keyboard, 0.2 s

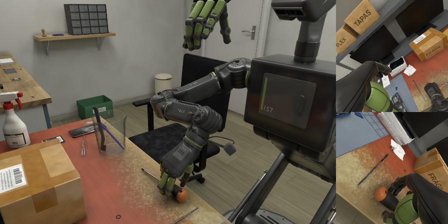R 21 487 566, -11 98 13, -74 0 -67, 45, tips 15 17 124, 23 77 125, 6 77 125, -10 41 66, -21 39 60. L 88 64 536, 0 100 0, 80 0 61, 96, tips 15 12 123, 21 -106 124, 4 -106 125, -13 -107 122, -28 -104 102. Camera 510, 0 39 92, 100 0 0

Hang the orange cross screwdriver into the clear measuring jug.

R> x7 thumb 0 2 0 index 0 -4 0 middle 0 -4 0
